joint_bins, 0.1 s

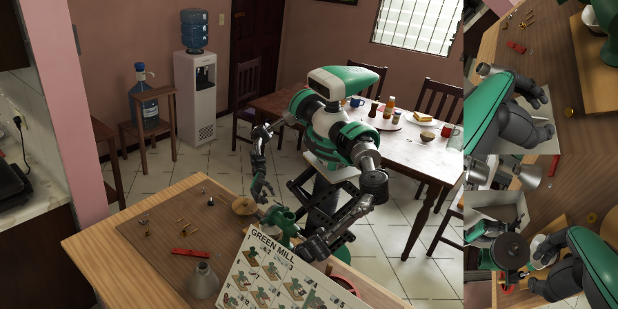R joints 50 25 -66 105 60 -30 102, 429 186 141, -28 96 -4, 84 22 -50, 26, tips 15 26 125, 23 67 125, 6 68 125, -10 40 66, -22 39 59. L joints 102 67 -113 50 141 -68 -82, 534 516 88, 0 -1 -100, -62 78 0, 31, tips 15 -24 125, 24 -70 125, 6 -70 125, -10 -40 66, -21 -39 59. Torso joints 248. Base. Camera 985 1170 1026, -31 -80 -52, -94 34 4

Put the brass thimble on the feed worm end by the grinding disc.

128 128 128 128 128 128 128 70 128 128 128 128 128 128 128 128 128 128 128 128 128 128 128 125 131 129 134 128 133 128 83 128 128 128 128 128 128 128 128 128 128 128 128 128 128 128 128 128 128 128
